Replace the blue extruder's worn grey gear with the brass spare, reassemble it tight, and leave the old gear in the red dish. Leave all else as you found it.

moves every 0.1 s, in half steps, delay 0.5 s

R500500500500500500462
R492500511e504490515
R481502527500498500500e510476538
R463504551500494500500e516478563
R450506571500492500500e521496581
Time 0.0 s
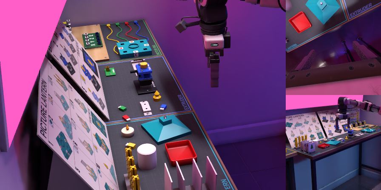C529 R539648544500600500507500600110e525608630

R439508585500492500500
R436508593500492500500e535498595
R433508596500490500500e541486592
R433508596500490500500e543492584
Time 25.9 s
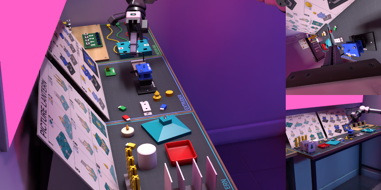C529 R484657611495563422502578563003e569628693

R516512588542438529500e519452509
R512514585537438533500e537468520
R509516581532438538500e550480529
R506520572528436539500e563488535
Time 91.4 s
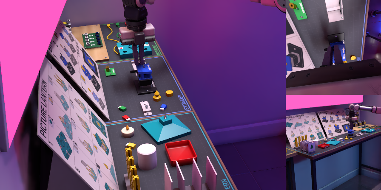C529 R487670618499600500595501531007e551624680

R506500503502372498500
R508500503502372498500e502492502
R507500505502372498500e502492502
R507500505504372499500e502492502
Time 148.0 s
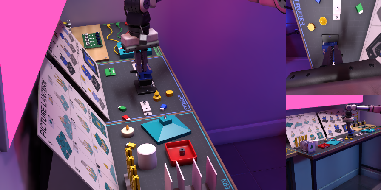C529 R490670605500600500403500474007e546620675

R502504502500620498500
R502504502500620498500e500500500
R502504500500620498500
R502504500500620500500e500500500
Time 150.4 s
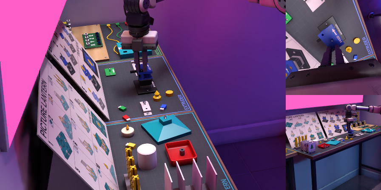C529 R489670605500600500598500480017e545621675

R502484490500390500500e493496493
R501498482500382500500e490502488
R502508474500380500500e488504486
R501514472500380500500e487504484
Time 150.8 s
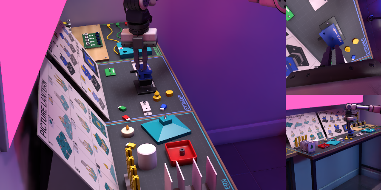C529 R489667605500600500599500490013e545620675

R501514470500380500500e487504484
R501514472500380500500e487506482
R503512472500378500500e487510482
R503514472500378502500e487508482
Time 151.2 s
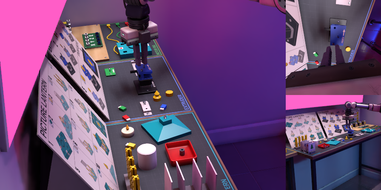C529 R490664603500600500583500556013e544618673

R503516470500380502500e489506484
R501514470502380500500e489504484
R501510470502380500500e486504477
R503512472500380500500e487508480
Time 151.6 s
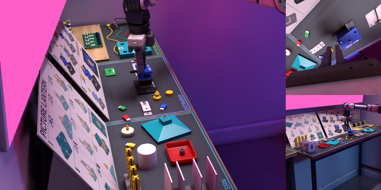C529 R490667598500600500515500599013e542619670

R503514472500380500500e487504480
R503516472500380500500e489506482
R501512470500380500500e489498482
R501512472500380500500e490502484
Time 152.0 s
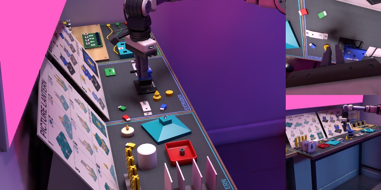C529 R490669592500600500437500578013e539620666

R501512472500380500500e488502478
R502514474500380500500e491508482
R501518480500380502500e492504485
R502526488500380502500e497510493
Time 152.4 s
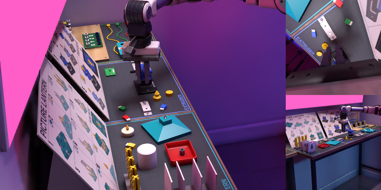C529 R490672586500600500400500506013e537621662

R499526496500390500500e500508500
R500526500500406500500e500506500
R500518500500432500500e502506502
R500514500500456500500e502504502
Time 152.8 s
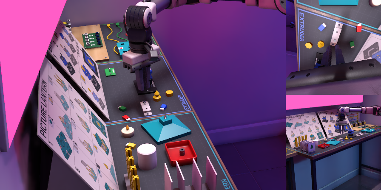C529 R491674581500600500428500430013e534622658

R500512500500478500500e502508502
R500510500
R500506500
hold
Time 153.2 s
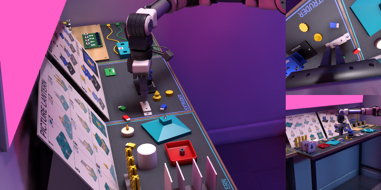C529 R491680579500600500495500400013e534623658

hold
hold
R498510500
R498518500
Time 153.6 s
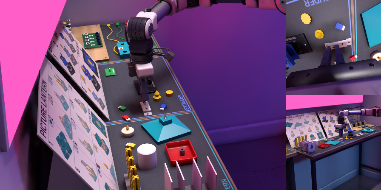C529 R491682579500600500516500401013e534624658

R498520500
R498512500
hold
R500502500
hold
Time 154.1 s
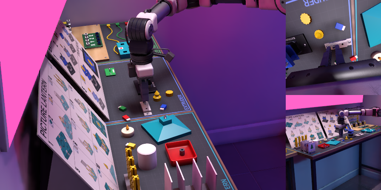C529 R491683579500600500516500401013e534625658

hold
R500500500500500500487
hold
hold
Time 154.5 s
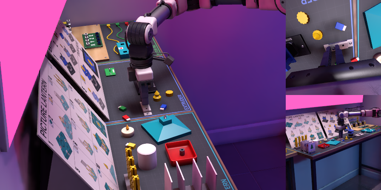C529 R490686579500600500516500401013e534627657

hold
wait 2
R500488500500502500500
R500468500500506500500
R500440502500512500500
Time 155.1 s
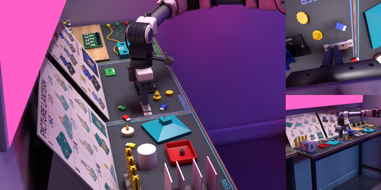C529 R490686579500600500516500401007e534627657

R499414508500522500500e501454506
R497410528500530500500e509450520
R496422562500534500500
R493448592500536500500
R490470610500534500500
R491484614500532498500e550490567
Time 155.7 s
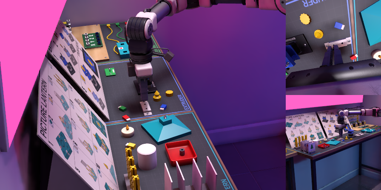C529 R490680579500600500512500401007e534624657

R491488614500532498500e552486564
R491496600500530500500
R493510576502526500500
R497522544502518500500
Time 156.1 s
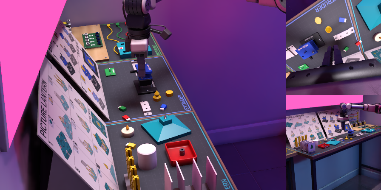C529 R490665590500600500489500401007e538617665

R497526518500510500500
R499520504500504500500
R500512500
R500506500
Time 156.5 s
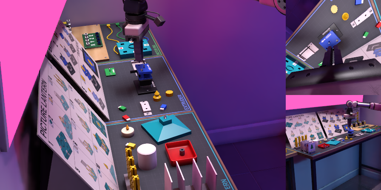C529 R488662612500600499468499405007e548615678

hold
hold
hold
R500504500
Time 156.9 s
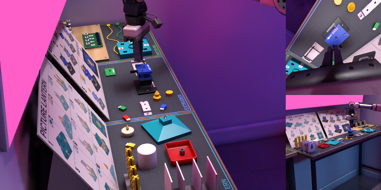C529 R488666618500600500459500409007e551618680

R500508498
R500510498
R500508500
hold
hold
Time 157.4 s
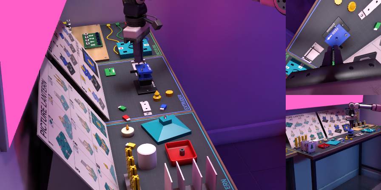C529 R488667618500600500459500409007e551618680

hold
R500504500
R500508500
R500510500
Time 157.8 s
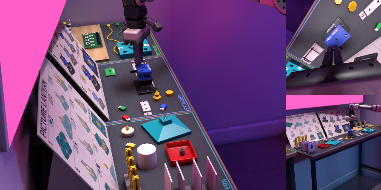C529 R488669618500600500459500409007e551619680

R500508500
R500506502
hold
hold
R502506500
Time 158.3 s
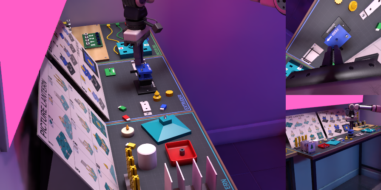C529 R488670617500600500459500409007e551620680

hold
hold
R500506502
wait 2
R500506502500546500500e500494500
R500506502500590500500
R500506502500616500500
R500506502500620498500e500504500
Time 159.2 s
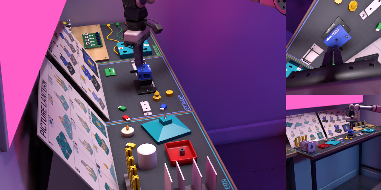C529 R488670617500600500459500409007e551620680

R502506502500620498500
R502504502500620500500e500498500
R502504502500620500500
R502504502500620500500e500500500
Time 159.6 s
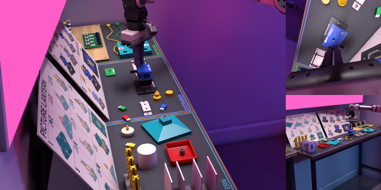C529 R488670617499600500428499430007e551619681

R502504502500620498500
R502504502498620498500e500500500
R502504502498620498500
R502504502500620500500
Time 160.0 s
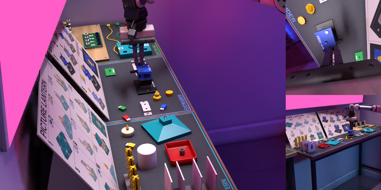C529 R488670617499600500400499505007e551620680

R501504504500620498500e500502500
R502504502500620498500
R501504504500620498500e500498500
R502504502500620500500
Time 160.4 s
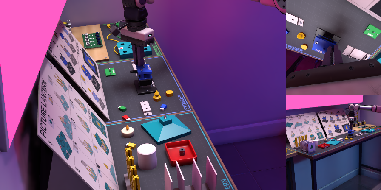C529 R488670617500600499435500576007e551620680

R501502504500620500500e500498500
R501502504500620498500
R501500504500620498500
R501500504500620500500e500500500
